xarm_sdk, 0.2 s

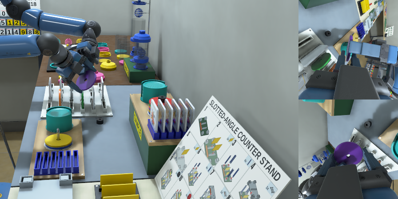R 507 -138 156, 56 44 -70, -55 -44 -71, 87. L 505 -103 166, -17 -77 -61, -55 -44 71, 22. Base. Camera 463 -1539 630, 19 91 -37, 98 -19 5
right.set_servo_cartesian([507.3, -138.1, 155.7, -134.8, 0.1, -51.8])
right.set_gripper_position(785)
left.set_servo_cartesian([505.2, -103.5, 165.8, 130.9, -20.6, -29.5])
left.set_gripper_position(195)
base.move(0.0, 0.0, 0.0)

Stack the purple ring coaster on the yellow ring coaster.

right.set_servo_cartesian([507.0, -139.0, 154.3, -134.8, 0.0, -51.8])
right.set_gripper_position(696)
left.set_servo_cartesian([505.6, -99.7, 168.0, 130.9, -20.7, -29.5])
base.move(0.1, 0.0, 0.0)
